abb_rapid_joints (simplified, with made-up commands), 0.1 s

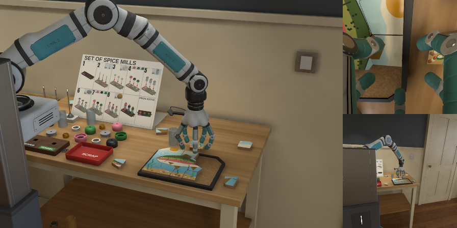R joints 54 54 80 0 46 -1, 425 -508 57, 0 0 -100, 60 -80 0, 77, tips 0 -47 146, 46 -15 147, 27 38 146, -27 37 146, -44 -14 146. Torso joints 783. Base. Camera -901 -920 781, 86 33 -40, 35 -94 -1
MoveAbsJ [54.3,54.1,80.4,0.1,45.5,-1.2], v10, fine, tool0;
g_MoveTo 76.8;
Set_thumb [0.0,-46.7,146.4];
Set_index [45.7,-14.6,146.6];
Set_middle [27.3,37.5,146.4];
Set_ring [-27.1,37.3,146.3];
Set_little [-43.8,-14.1,146.2];
Set_torso [782.5];
Set_base [0.0,0.0,0.0];

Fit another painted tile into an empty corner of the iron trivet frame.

MoveAbsJ [50.1,57.5,74.6,0.4,47.9,2.8], v400, fine, tool0;
g_MoveTo 76.9;
Set_thumb [0.0,-46.8,146.3];
Set_index [45.0,-14.4,146.6];
Set_middle [27.0,37.7,146.4];
Set_ring [-27.1,37.5,146.2];
Set_little [-44.0,-14.0,146.2];
